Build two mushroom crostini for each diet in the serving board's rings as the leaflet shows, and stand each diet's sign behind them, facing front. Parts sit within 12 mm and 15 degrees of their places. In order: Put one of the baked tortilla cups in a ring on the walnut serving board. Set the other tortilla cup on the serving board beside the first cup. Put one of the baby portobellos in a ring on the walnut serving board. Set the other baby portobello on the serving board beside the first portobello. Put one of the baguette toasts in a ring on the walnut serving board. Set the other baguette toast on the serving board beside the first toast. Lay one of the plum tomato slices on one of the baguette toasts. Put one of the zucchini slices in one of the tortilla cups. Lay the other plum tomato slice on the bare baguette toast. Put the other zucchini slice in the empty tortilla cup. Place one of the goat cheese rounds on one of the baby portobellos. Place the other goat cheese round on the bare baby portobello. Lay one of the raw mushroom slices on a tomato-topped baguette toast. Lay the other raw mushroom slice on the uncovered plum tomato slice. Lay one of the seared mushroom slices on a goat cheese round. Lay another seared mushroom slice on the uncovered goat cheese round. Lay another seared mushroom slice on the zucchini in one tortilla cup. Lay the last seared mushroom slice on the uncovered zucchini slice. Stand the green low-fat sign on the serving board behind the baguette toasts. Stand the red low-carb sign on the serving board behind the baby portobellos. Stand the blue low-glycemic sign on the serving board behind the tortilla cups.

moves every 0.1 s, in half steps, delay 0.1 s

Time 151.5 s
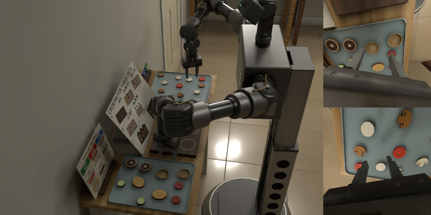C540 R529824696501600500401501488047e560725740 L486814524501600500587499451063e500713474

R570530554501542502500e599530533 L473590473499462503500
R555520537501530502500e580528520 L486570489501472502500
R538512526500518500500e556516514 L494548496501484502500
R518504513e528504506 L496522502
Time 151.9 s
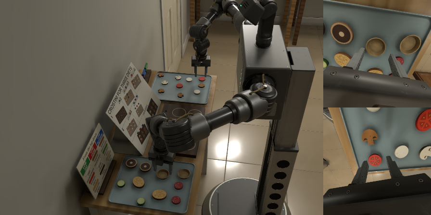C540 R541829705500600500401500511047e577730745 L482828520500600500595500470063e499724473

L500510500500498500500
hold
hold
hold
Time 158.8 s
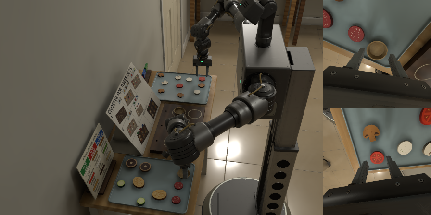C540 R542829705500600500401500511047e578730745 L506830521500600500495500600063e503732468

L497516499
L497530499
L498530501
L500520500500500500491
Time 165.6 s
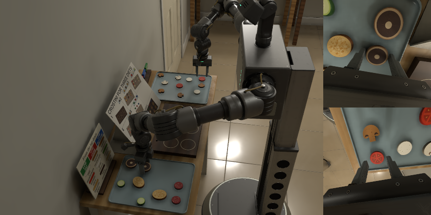C540 R542829705500600500401500511047e578730745 L461836533500600500529500596060e490730493

L502500499
L501496502
L503478505
L508458516
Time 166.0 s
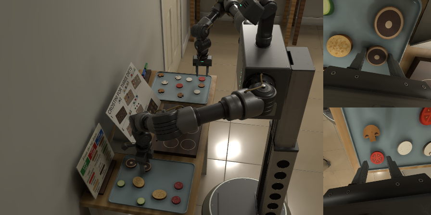C540 R542829705500600500401500511047e578730745 L461834534499600500529500596054e490729493

L529452548
L550460587
L564476613
L568488622e480496584
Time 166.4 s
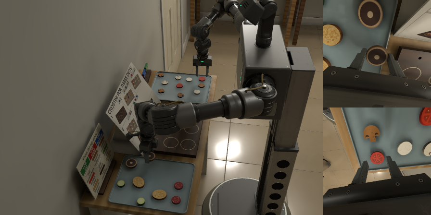C540 R542829705500600500401500511047e578730745 L469826548499600500529500596054e488725500

L570496626
L569496624
L571496623501500497500
L569494620
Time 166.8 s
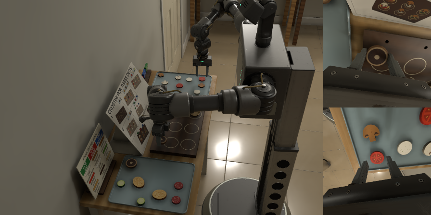C540 R542829705500600500401500511047e578730745 L484825573500600500529500596054e486726520

L565496615e504506610
L559502605e510508605
L547512584
L536524563
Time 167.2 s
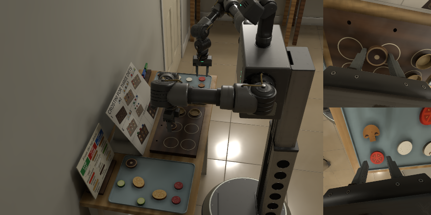C540 R542829706500600500401500511047e578730745 L496826594500600500529500596054e487728541

L519530533
L507530510
L499520498
hold
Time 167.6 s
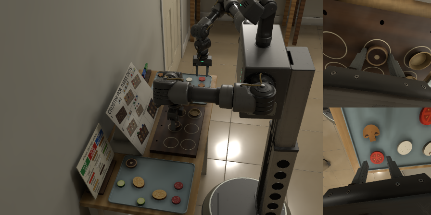C540 R542829705500600500401500511047e578730745 L498831599500600500529500596054e489733546

hold
hold
L500500500500500500508
hold
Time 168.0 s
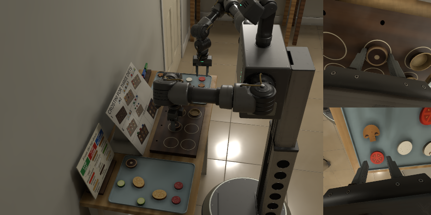C540 R542829705500600500401500511047e578730745 L498831599500600500529500596054e489733546

hold
hold
L502496499
L501478497
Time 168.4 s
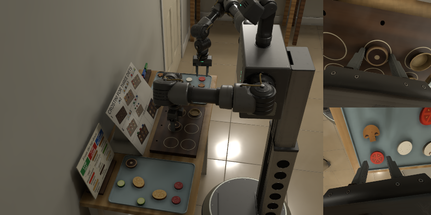C540 R542829705500600500401500511047e578730745 L498831599500600500529500596062e489733546

L495460489501502502500
L476456461501508502500
L456462426499514503500
L443478399501516502500
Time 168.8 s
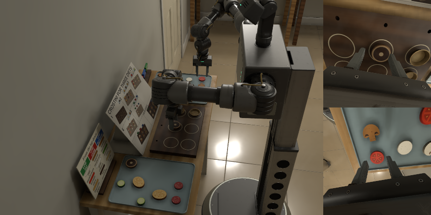C540 R542829706500600500401500511047e578730745 L494824592499600500534500594062e487726538

L436492387501518502500e491472388
L433500384502520504500
L433500388502524504500
L435500389502524504500
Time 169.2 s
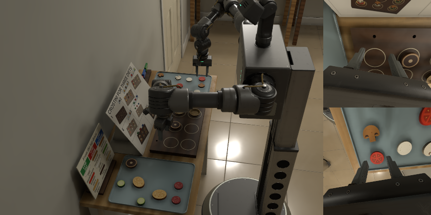C540 R542829705500600500401500511047e578730745 L481823569497600502547500588062e486722515

L434500386502524504500
L432502387502524504500
L426502392502524504500
L413502416502522504500
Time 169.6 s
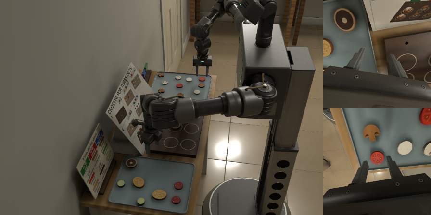C540 R542829705500600500401500511047e578730745 L466823547495600504561500579062e490721496

L399502441502520504500e504496489
L402510475502520504500
L416520497500518504500
L447530506499512503500
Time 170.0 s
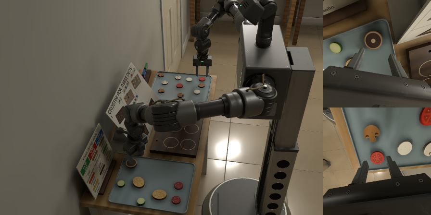C540 R542829705500600500401500511047e578731745 L448825539494600506571500570062e489722498

L473530505501506502500
L494520501
hold
L503500501
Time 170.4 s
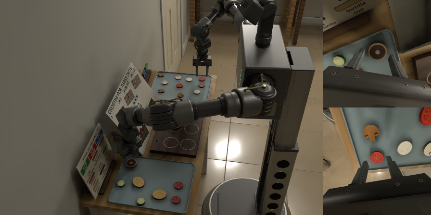C540 R542829705500600500401500511047e578730745 L444829540494600507573500568062e488726501

hold
hold
L500518500
L500532500
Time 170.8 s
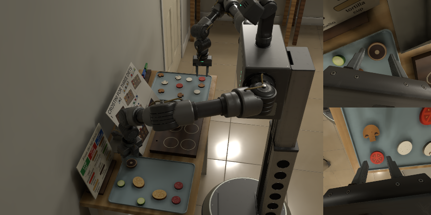C540 R542829706500600500401500511047e578730745 L444830540494600507573500568062e488726501

L501534502
L499522503500500500491
L500512500
hold
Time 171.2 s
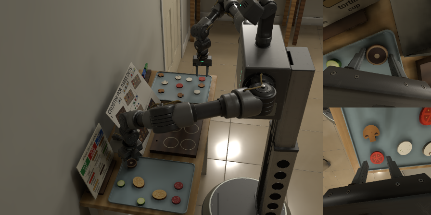C540 R542829705500600500401500511047e578730745 L444835540494600507573500568055e488730503

hold
L500498500
L502478499
L508454498500498500500
L540436495500494500500
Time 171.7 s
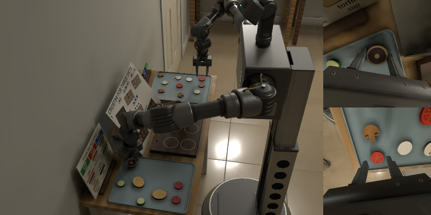C540 R542829705500600500401500511047e578731745 L444833540494600507573500568054e488727501

L578440494500490500500
L606460511500484500500e518464446
L618486535500482500500e508482480
L618500566499480498500
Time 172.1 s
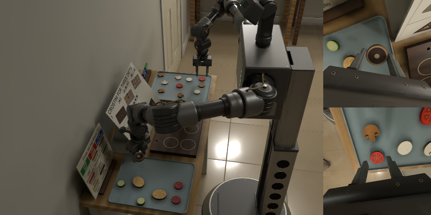C540 R542829705500600500401500511047e578730745 L460823541493600506567500574054e491720492

L608504587499480498500
L601500599499478498500
L601502599501478497500
L600500597502478499500
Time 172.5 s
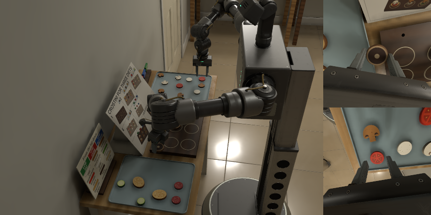C540 R542829706500600500401500511047e578731745 L482823558492600505555501583054e487722505

L599500596500478500500e486510619
L600500597500478500500e493508633
L598502596499478498500e503506640
L591504593499480498500
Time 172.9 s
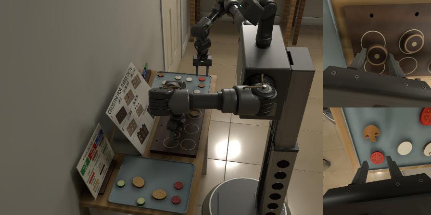C540 R542829705500600500401500511047e578731745 L502823577491600504542500591054e486724530

L582508582500482500500
L564522560500484500500
L546534542502488499500
L522538521502492499500
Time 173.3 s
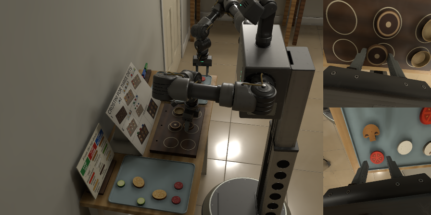C540 R542829706500600500401500511047e578730745 L518826592491600502531501595054e490729551

L505532506
L500520500500500500500
hold
hold
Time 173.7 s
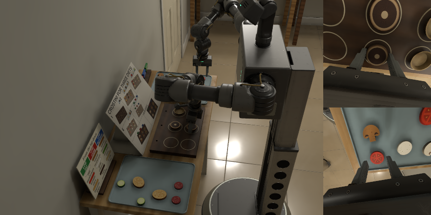C540 R542829705500600500401500511047e578730745 L519831594491600503529500596054e491733552

hold
hold
L500500500
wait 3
L500500500500500500508
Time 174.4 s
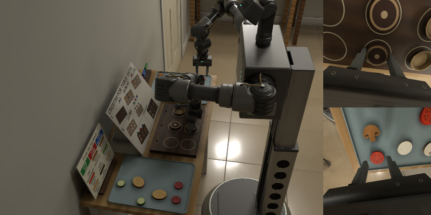C540 R542829705500600500401500511047e578731745 L519831594491600502529500596054e491733552

hold
hold
hold
L499492498
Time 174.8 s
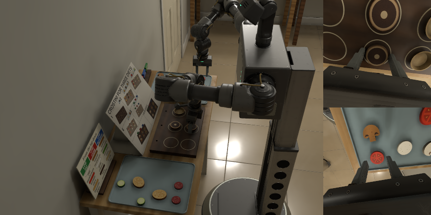C540 R542829705500600500401500511047e578730745 L519831594491600502529500596062e491733552

L499472494
L492458475500498500494
L476458438500496500500
L460470402499494498500
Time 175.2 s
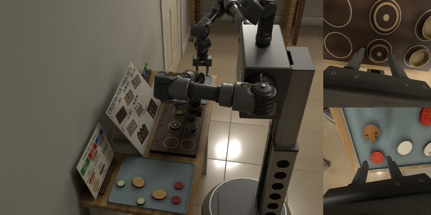C540 R542829706500600500401500511047e578730745 L517825589491600502528500596061e489727546

L451486379500492496500
L448498370500492496500
L446502366498490496500e502492343
L449500371498490496500e515486343
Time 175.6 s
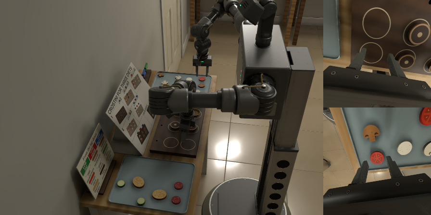C540 R542829705500600500401500511047e578731745 L506823564493600502523500597056e486725516

L448500374498490496500e528488343
L447500372499490498500e541492345
L446504370498490496500e550492359
L446502370500490496500e558492370
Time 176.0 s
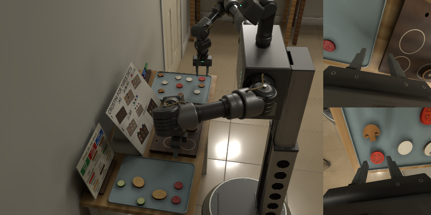C540 R542829705500600500401500511047e578730745 L496823538496600501516500599056e493723485

L447504372500490496500e562494386
L450502373499490498500
L448502374499492498500
L451504379499492498500
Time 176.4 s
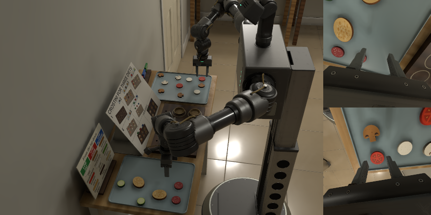C540 R542829705500600500401500511047e578730745 L485824512498600500509500600056e506722464

L457512396499492498500
L467522420499494498500e529526468
L478530453
L492528479
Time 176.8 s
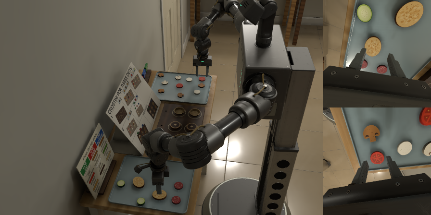C540 R542829705500600500401500511047e578731745 L478828495500600500505500600056e512726456

L496514496
hold
L501500502500498500500
hold
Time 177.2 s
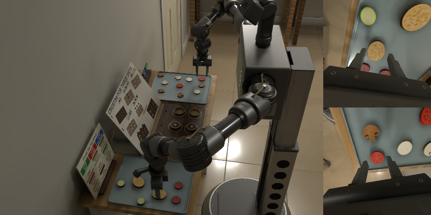C540 R542829705500600500401500511047e578731745 L477830495500600500505500600056e512727457

L500500500
hold
L501512497
L503528496500502500500
L503534496
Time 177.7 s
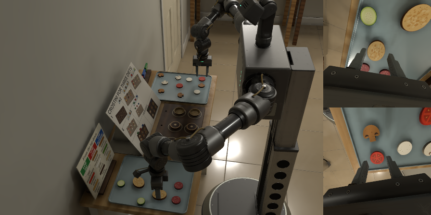C540 R542829705500600500401500511047e578731745 L478831494500600500504500600056e512729457

L499526498500502500491
L499514498
hold
hold
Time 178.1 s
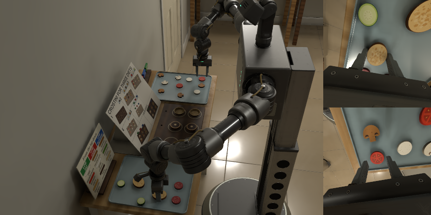C540 R542829705500600500401500511047e578731745 L478836494500600500505500600048e511731457

L501500502
L503482505500498500500
L503460514500494500500
L507450550500480500500
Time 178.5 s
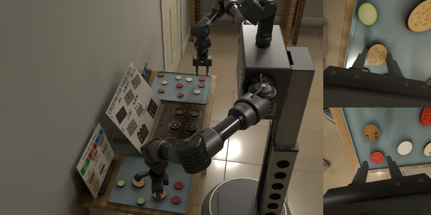C540 R542829705500600500401500511047e578731745 L478834495500600500504500600048e512729457

L518460594500462500500e463482539
Re498496501 L524474629500446500500e444492566
L525486639500434500500e433502585
L525496644500426500500
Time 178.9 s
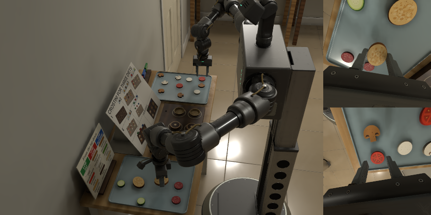C540 R542829705500600500401500511047e578730745 L482826514500600500476500597048e502727468

L524496642500422500500
L528496640502420499500
L527494643502420499500e448510624
L526496637502424499500e456498634
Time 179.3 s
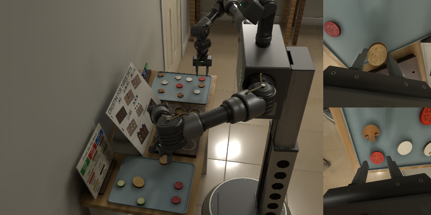C540 R542829705500600500401500511047e577730745 L487825542499600500430499571048e491731492

L522498628500428500500e466488629
L518508607500436500500
L515522580500448500500
L509530545502466499500
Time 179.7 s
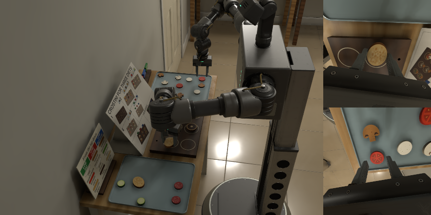C540 R542829706500600500401500511047e578730745 L491826567500600499405500532048e486732514

L504532516
L500524500
hold
hold
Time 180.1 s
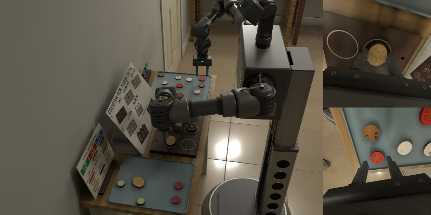C540 R542829705500600500401500511047e578730745 L492831571500600500402500522048e486736517

L500500500498500501507
hold
L500500500500500500500
hold
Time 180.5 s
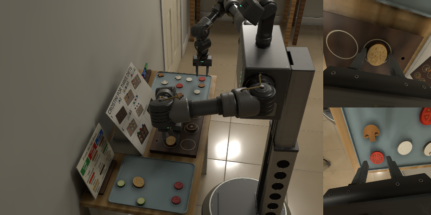C540 R542829705500600500401500511047e578730745 L492832571500600500402500522055e486736517

hold
L498482496500498500500
L495460489500494500500
L474456457500484500500
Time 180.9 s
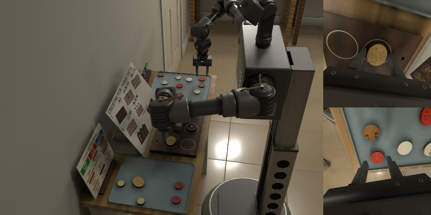C540 R542829705500600500401500511047e578730745 L492829570500600500402500521055e486733516

L448468419500472500500e509468419
L430484387500462500500e518478397
L423496378500456500500e528486394
L423502378500454500500
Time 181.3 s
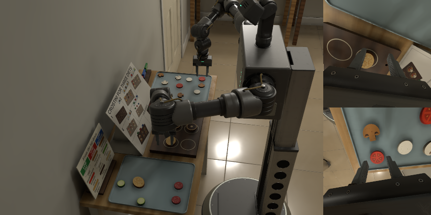C540 R542829706500600500401500511047e578730745 L481824554500600500400500500055e489728497

L422504380500452500500
L424500384501452502500
L425502381501450502500
L432506391500456500500e520500459
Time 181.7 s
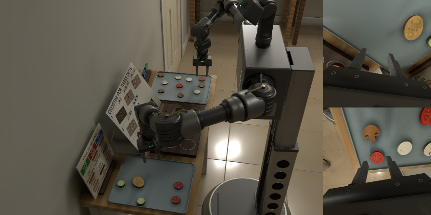C540 R542829706500600500401500511047e578730745 L465824530500600500406500467055e495729481

L440512407498462501500
L457520437498472501500
L475528463499482503500
L491522487501492502500
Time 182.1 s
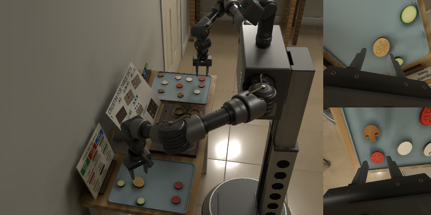C540 R542829705500600500401500511047e578730745 L455828513500600500417500445055e497731478

hold
L500500500
L500500500498500501500
L500500500
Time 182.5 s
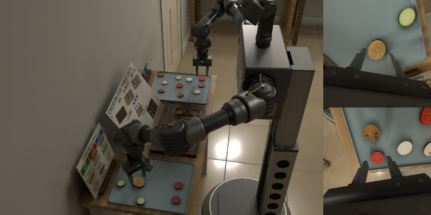C540 R542829705500600500401500511047e578730745 L454830512500600500418500443055e497732478

hold
L501506502
L503522501500498500500
L504534500
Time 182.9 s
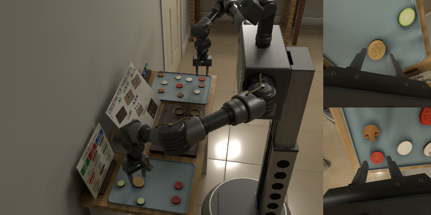C540 R542829705500600500401500511047e578730745 L454830512499600500418499443055e496733479

L502530499
L500520500500500500492
hold
hold
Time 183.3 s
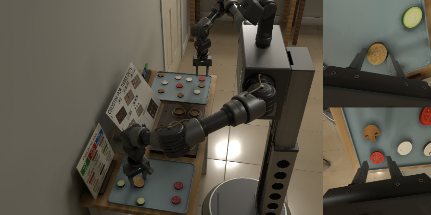C540 R542829705500600500401500511047e578730745 L454836512500600500418499442052e496736479

hold
L500492500
L501472502
L513452513502504499500
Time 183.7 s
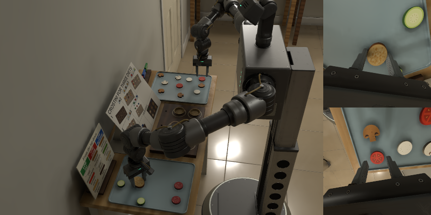C540 R542829705500600500401500511047e578730745 L454835512500600500418499442049e496735479

L539442537502512499500
Re499500498 L565448559499522498500e502464495
L586470578497530499500e496476509
L596490588499536498500e488492521
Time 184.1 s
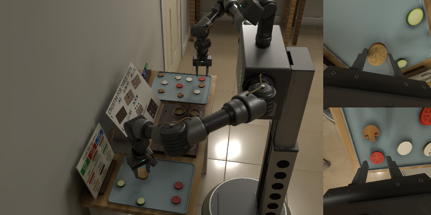C540 R542829705500600500401500511047e578730745 L463824520500600500413500451049e497729478

L599502589499538498500e483506533
L598502592502540499500e477506547
L598502592502540499500e471506564
L599502591499540498500e470502573
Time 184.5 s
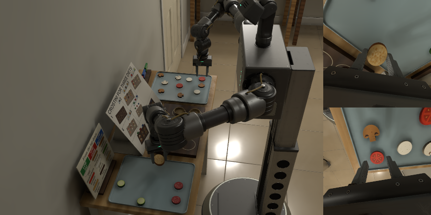C540 R542829705500600500401500511047e578730745 L483824538499600500403499476049e493729487

L597500590499540498500e467492595
L593500587499540498500e469486607
L587504579500536500500
L577510569500532500500
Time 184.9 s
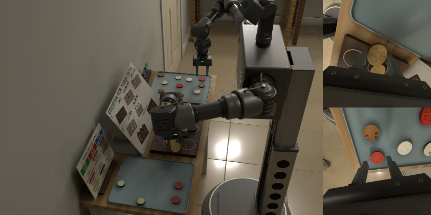C540 R542829705500600500401500511047e578730745 L502824556500600499400500504049e487728507

L557522552501526497500
L538530535501520497500
L517534516
L504526504
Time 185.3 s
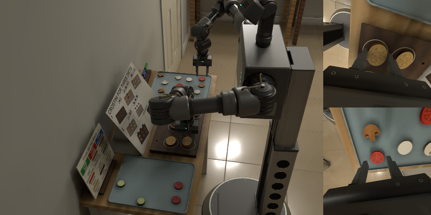C540 R542829706500600500401500511047e578730745 L513829566500600500402500521049e486735519

L499514498500500500500
hold
hold
R501518502
